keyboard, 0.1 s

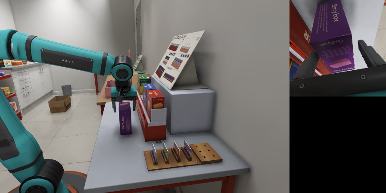R -103 286 736, -6 92 38, -99 0 -14, 82. Camera 399, 0 29 96, 100 2 0

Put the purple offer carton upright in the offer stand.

> f1 w2 k6
